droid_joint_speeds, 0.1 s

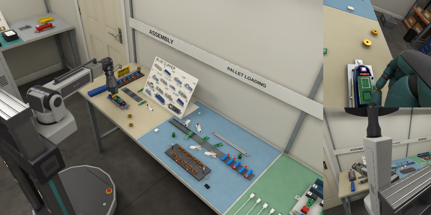R joints -11 81 98 -28 -107 148, 568 -1 899, 13 -12 -98, -71 -71 -1, 0, tips 17 37 104, 19 57 104, 7 34 81, -8 30 73, -18 32 66. Torso joints 682. Base. Camera -482 -1186 2065, 61 46 -65, 59 -81 -1

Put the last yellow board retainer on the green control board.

[0.29, -0.13, -0.060, 0.22, 0.04, 0.35, 1.00, 0.000, 0.000, 0.000, 0.000, 0.000, 0.000, 0.000, 0.000, 0.000, 0.000, 0.000, 0.000, 0.000, 0.000, 0.000, 0.000, 0.000, 0.000, 0.00]
